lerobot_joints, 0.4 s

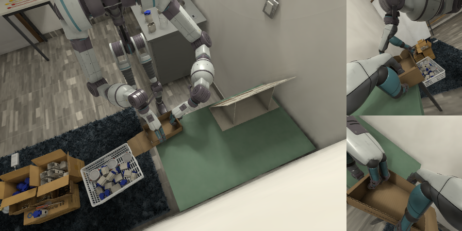R joints 30 13 -31 113 1 -83 28, 621 -20 815, 0 0 -100, 99 12 1, 119, tips 15 -18 147, 29 140 147, 7 137 149. L joints 35 35 -28 100 80 -66 -57, 601 116 795, 4 -24 -97, -19 95 -24, 11, tips 22 -45 151, 30 -76 154, 6 -78 153. Torso joints 515. Base. Camera 1081 0 1820, -45 9 -89, 36 93 -9
{"right_j1.pos": 30.4, "right_j2.pos": 12.8, "right_j3.pos": -31.3, "right_j4.pos": 113.0, "right_j5.pos": 1.0, "right_j6.pos": -83.3, "right_j7.pos": 28.1, "right_grip.pos": 100, "right_thumb_x.pos": 15.2, "right_thumb_y.pos": -17.9, "right_thumb_z.pos": 147.0, "right_index_x.pos": 28.9, "right_index_y.pos": 139.5, "right_index_z.pos": 147.5, "right_middle_x.pos": 7.3, "right_middle_y.pos": 137.5, "right_middle_z.pos": 149.2, "left_j1.pos": 35.3, "left_j2.pos": 35.4, "left_j3.pos": -28.4, "left_j4.pos": 99.6, "left_j5.pos": 80.3, "left_j6.pos": -65.9, "left_j7.pos": -56.5, "left_grip.pos": 10, "left_thumb_x.pos": 22.0, "left_thumb_y.pos": -45.4, "left_thumb_z.pos": 150.8, "left_index_x.pos": 29.6, "left_index_y.pos": -76.2, "left_index_z.pos": 153.5, "left_middle_x.pos": 6.2, "left_middle_y.pos": -78.1, "left_middle_z.pos": 153.0, "t1.pos": 515.3, "forward.pos": 0.0, "left.pos": 0.0, "turn_left.pos": 0.0}

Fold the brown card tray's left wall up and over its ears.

{"right_j1.pos": 30.4, "right_j2.pos": 12.8, "right_j3.pos": -31.3, "right_j4.pos": 113.0, "right_j5.pos": 1.0, "right_j6.pos": -83.3, "right_j7.pos": 28.0, "right_grip.pos": 100, "right_thumb_x.pos": 14.3, "right_thumb_y.pos": -17.0, "right_thumb_z.pos": 147.6, "right_index_x.pos": 29.2, "right_index_y.pos": 139.2, "right_index_z.pos": 148.0, "right_middle_x.pos": 6.8, "right_middle_y.pos": 135.2, "right_middle_z.pos": 150.4, "left_j1.pos": 34.1, "left_j2.pos": 35.2, "left_j3.pos": -26.9, "left_j4.pos": 98.9, "left_j5.pos": 83.2, "left_j6.pos": -65.1, "left_j7.pos": -59.2, "left_grip.pos": 0, "left_thumb_x.pos": 25.2, "left_thumb_y.pos": -74.0, "left_thumb_z.pos": 139.5, "left_index_x.pos": 29.1, "left_index_y.pos": -53.2, "left_index_z.pos": 145.2, "left_middle_x.pos": 5.9, "left_middle_y.pos": -66.2, "left_middle_z.pos": 149.5, "t1.pos": 515.4, "forward.pos": 0.0, "left.pos": 0.0, "turn_left.pos": 0.0}
